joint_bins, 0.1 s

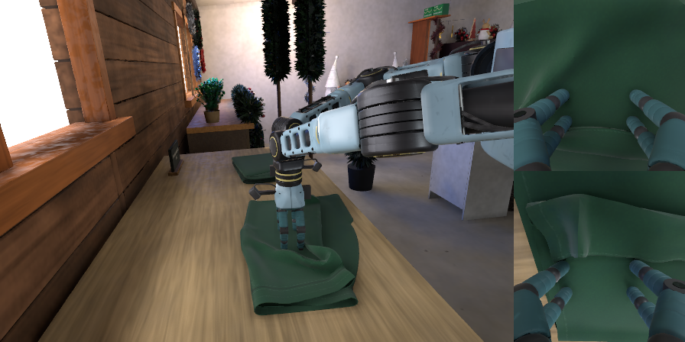R joints 81 41 -99 81 85 -73 -62, 533 -226 22, 1 0 -100, -22 98 0, 70, tips 18 -43 131, 19 43 131, -19 43 131, -19 -43 131. L joints 83 -5 -107 54 -86 72 -17, 513 -55 23, 1 0 -100, 22 -98 0, 70, tips 19 43 131, 19 -43 131, -19 -43 131, -19 43 131. Torso joints 684. Base. Camera 427 625 412, 21 -93 -31, -98 -20 -6

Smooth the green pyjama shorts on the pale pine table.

128 134 127 137 126 128 131 160 128 128 128 128 128 128 128 128 128 128 128 128 129 131 127 138 126 127 135 161 128 128 128 128 128 128 128 128 128 128 128 128 128 128 128 128
